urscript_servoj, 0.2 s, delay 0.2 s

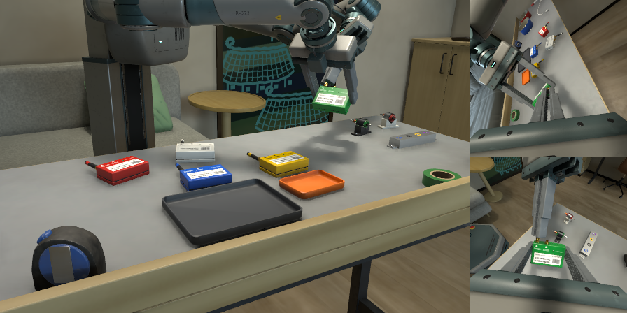R joints 88 42 -87 61 126 -74 111, 762 -253 911, 6 65 -76, 99 -11 -2, 79. L joints 77 -5 -55 45 96 -75 80, 737 -217 937, -10 -76 -64, -67 53 -53, 7. Torso joints 607. Camera 992 -1201 1095, -43 84 -34, 89 46 0
servoj([1.5299, 0.7248, -1.5168, 1.0608, 2.1938, -1.2993, 1.9294]) # right
rq_move(98) # right
servoj([1.3427, -0.0812, -0.9647, 0.7785, 1.6760, -1.3062, 1.3885]) # left
rq_move(242) # left
set_torso([0.607])

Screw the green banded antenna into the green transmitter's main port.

servoj([1.5296, 0.7255, -1.5149, 1.0576, 2.1972, -1.3003, 1.9293]) # right
rq_move(126) # right
servoj([1.3417, -0.0824, -0.9571, 0.7818, 1.6639, -1.3139, 0.3136]) # left
rq_move(255) # left
